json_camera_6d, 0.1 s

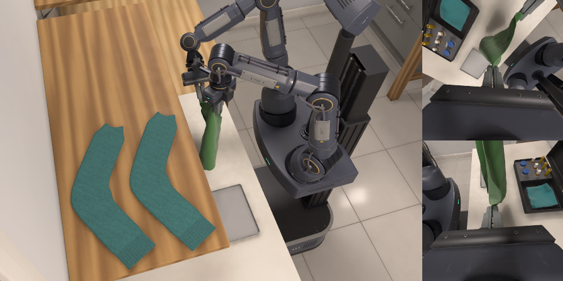R -30 -140 1611, 21 97 11, -96 22 -19, 2. L 23 -102 1409, -3 57 82, 64 -62 45, 2. Base. Camera 1466, 3 -57 -82
{"right": {"position": [-0.030, -0.140, 1.611], "rotation": [0.212, 0.067, -0.975, -0.955, 0.224, -0.193], "gripper": 0.002}, "left": {"position": [0.023, -0.102, 1.409], "rotation": [-0.765, -0.540, 0.351, 0.644, -0.618, 0.451], "gripper": 0.002}, "base": [0.000, 0.000, 0.000]}

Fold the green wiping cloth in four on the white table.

{"right": {"position": [-0.027, -0.150, 1.613], "rotation": [0.224, 0.126, -0.966, -0.955, 0.225, -0.192], "gripper": 0.000}, "left": {"position": [0.026, -0.101, 1.414], "rotation": [-0.647, -0.634, 0.423, 0.762, -0.519, 0.386], "gripper": 0.000}, "base": [0.000, 0.000, 0.000]}
